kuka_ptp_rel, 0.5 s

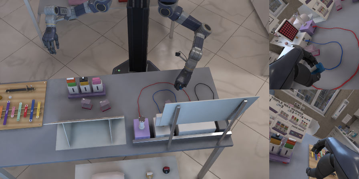R joints 95 62 -50 104 79 -78 -3, 433 -454 273, 31 13 -94, 95 -4 30, 49, tips 14 15 125, 23 79 125, 7 78 125, -10 40 66, -22 39 60. L joints 77 61 -76 94 73 -69 -20, 496 334 100, 0 0 -100, -87 49 0, 20, tips 16 -29 124, 24 -64 125, 6 -64 125, -10 -43 56, -22 -42 51. Torso joints 558. Base. Camera 1499 183 1520, -55 -8 -83, -12 99 -1

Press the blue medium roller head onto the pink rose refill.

L: PTP_REL {A1 -15.29, A2 0.89, A3 -0.82, A4 11.26, A5 -18.64, A6 -4.27, A7 36.08}
L: GRIP(5.5)
